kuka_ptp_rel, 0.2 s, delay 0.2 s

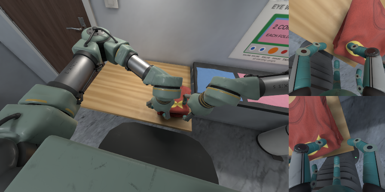R joints 103 38 -111 139 -135 87 40, 390 -133 898, 26 8 -96, -74 -62 -25, 62, tips 0 -39 146, 34 20 147, -34 20 147. L joints 93 12 -98 130 -142 110 61, 370 4 898, 27 0 -96, 89 -37 25, 62, tips 0 39 147, 34 -20 146, -34 -20 147. Torso joints 324. Base. Camera 97 17 1350, 57 15 -81, 25 -97 0

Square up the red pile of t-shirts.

R: PTP_REL {A1 1.22, A2 0.60, A3 0.87, A4 -0.28, A5 2.80, A6 0.47, A7 -1.28}
R: GRIP(72.3)
R: SET_thumb({thumb_x 0.0, thumb_y -2.2, thumb_z 0.0})
R: SET_index({index_x 2.7, index_y 0.9, index_z 0.0})
R: SET_middle({middle_x -2.1, middle_y 0.8, middle_z 0.0})
L: PTP_REL {A1 0.65, A2 0.70, A3 1.61, A4 -0.54, A5 2.81, A6 0.36, A7 -1.20}
L: GRIP(71.8)
L: SET_thumb({thumb_x 0.0, thumb_y 1.1, thumb_z 0.0})
L: SET_index({index_x 2.2, index_y -0.7, index_z 0.0})
L: SET_middle({middle_x -2.1, middle_y -0.8, middle_z 0.0})
